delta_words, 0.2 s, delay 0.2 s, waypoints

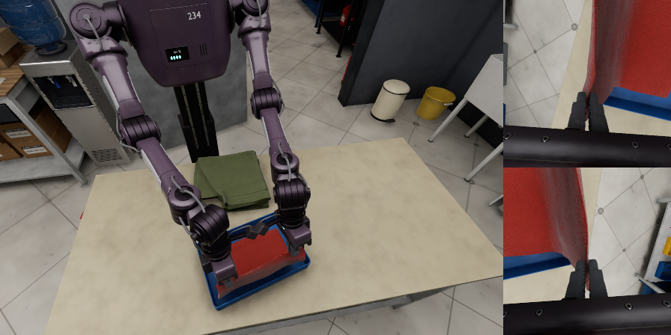R -63 658 169, 13 95 -29, 38 -32 -87, 5. L 115 658 246, 13 95 -29, -38 32 87, 4. Base. Camera 867, 0 77 64, 100 0 0

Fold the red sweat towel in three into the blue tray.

R left 1 down 11 away 2 tipaway 0 open 2 L left 1 down 11 away 3 tipaway 1 close 4 B500500500
